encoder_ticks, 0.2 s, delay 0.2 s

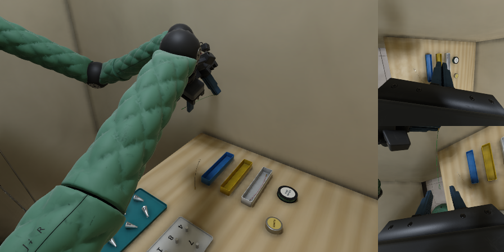R joints 46 44 -43 113 -105 79 22, 756 -149 287, 20 53 -83, 54 -76 -36, 42. L joints 52 16 -48 95 35 -83 75, 903 -61 273, 52 -28 -81, 25 -85 46, 2. Torso joints 806. Camera 565 -740 566, 29 82 -50, 94 -33 0
2570,2546,1562,3331,858,2950,2298,42,2636,2225,1499,3125,2447,1103,2905,2,806

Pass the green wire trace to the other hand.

2571,2539,1556,3323,857,2953,2299,42,2634,2226,1500,3128,2443,1105,2907,0,806
